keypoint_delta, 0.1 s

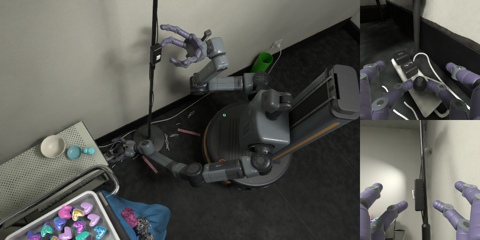R 61 876 628, -76 -50 -42, -49 0 87, 150, tips 22 -87 176, 22 82 176, -22 37 176, -22 -37 176. L -250 1918 512, -85 53 4, 5 -1 100, 125, tips 22 63 176, 22 -82 176, -22 -23 177, -22 24 178. Camera 1992, 10 93 36, 99 -11 0

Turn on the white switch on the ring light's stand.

R491492497509499494497499498t500500500i500500500m500500500r500500500 L504501508492501489507500488t500500500i500500500m500513496r500486496
